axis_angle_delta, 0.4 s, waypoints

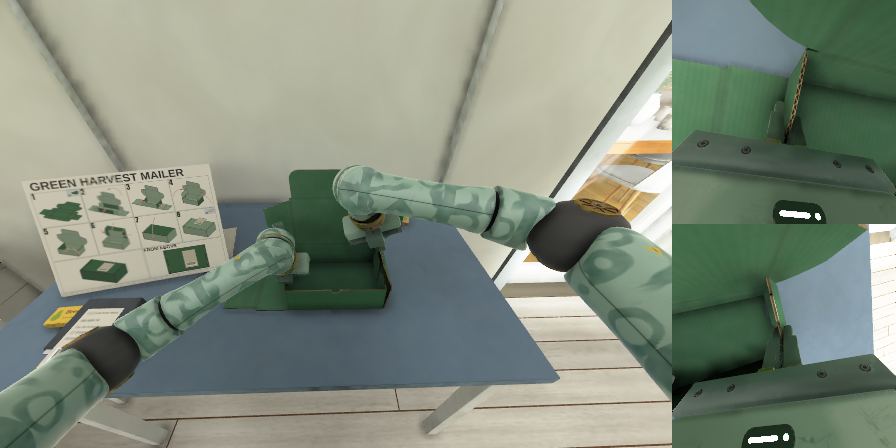R 571 -106 144, 27 -33 -90, 1 -94 34, 2. L 593 121 18, 47 -1 -88, -1 -100 0, 3. Base. Head 0 39. Camera 183 -1 523, 78 0 -63, 0 -100 0

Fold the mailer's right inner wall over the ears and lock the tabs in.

right position: 0.2 0.1 -0.5; rotation: 0.65 -0.76 0.00 1.2; gripper: 2.3
left position: 0.0 0.0 -1.5; rotation: -0.10 -0.82 -0.56 1.1; gripper: 0.5
base: 0.0 0.0 0.0
head: -0.2 0.1
